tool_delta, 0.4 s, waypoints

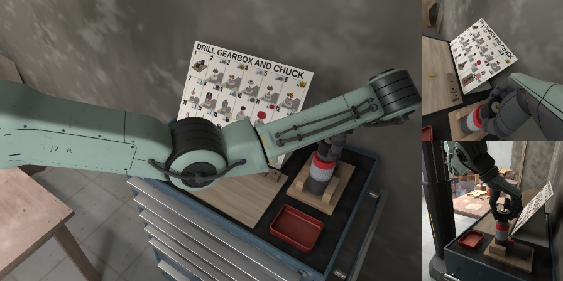R 262 531 551, 1 100 1, -4 0 100, 37, tips 21 27 148, 30 83 150, 8 83 150, -13 52 67. Base. Camera 711, -3 67 74, 100 5 0

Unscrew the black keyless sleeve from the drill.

R500500500501501506506t499496500i500504500m500505500r500500500 B500500500
